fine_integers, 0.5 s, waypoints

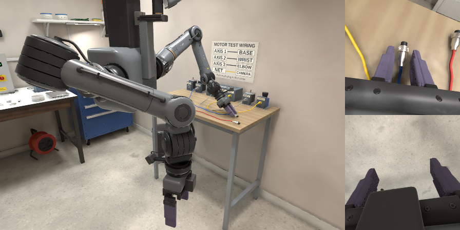R 402 -418 41, 0 0 -100, 0 -100 0, 94. L 457 463 21, 69 -16 -71, -23 -97 0, 30. Base. Camera 560 -856 497, -34 87 -36, 93 37 0
40204,-41826,4068,31410,-6,-4,9400,45662,46264,2095,28022,-3230,11594,3009,0,0,0

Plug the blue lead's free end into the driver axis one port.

40219,-41823,4069,31415,-8,1,9400,45660,46281,1644,28021,-3239,11587,0,3,-2,1
